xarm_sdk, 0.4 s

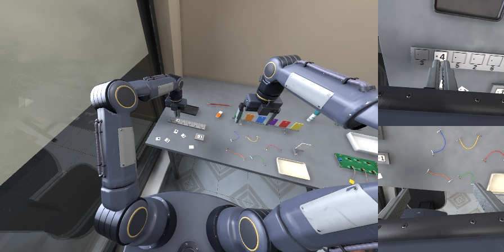R 428 -221 1021, 0 0 -100, 0 -100 0, 110. L 582 129 859, 0 0 -100, -19 -98 0, 5. Camera 49 7 1428, 62 6 -78, 10 -100 0
right.set_servo_cartesian([427.6, -220.6, 1021.2, -180.0, 0.1, 0.0])
right.set_gripper_position(850)
left.set_servo_cartesian([582.2, 129.2, 858.6, -179.9, 0.1, -10.7])
left.set_gripper_position(37)

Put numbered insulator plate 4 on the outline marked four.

right.set_servo_cartesian([427.7, -220.7, 1021.2, -180.0, 0.1, 0.0])
left.set_servo_cartesian([581.9, 129.6, 826.7, -179.9, 0.1, -10.7])
left.set_gripper_position(57)
